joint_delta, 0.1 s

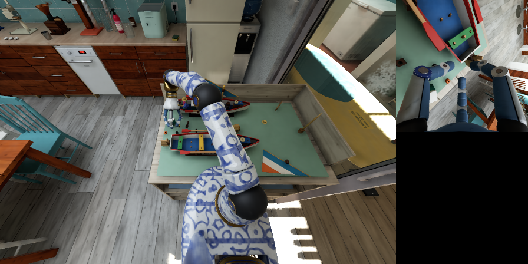R joints -21 59 14 56 9 98 -91, 450 294 990, -62 3 -79, -41 84 35, 34, tips 0 -25 147, 22 13 146, -21 12 146. Torso joints 582. Base. Head 0 57. Camera 10 151 1593, 55 0 -84, 0 -100 0

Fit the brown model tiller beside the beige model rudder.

R486483441514523476706501t500500500i500500501m499501501 B500500500
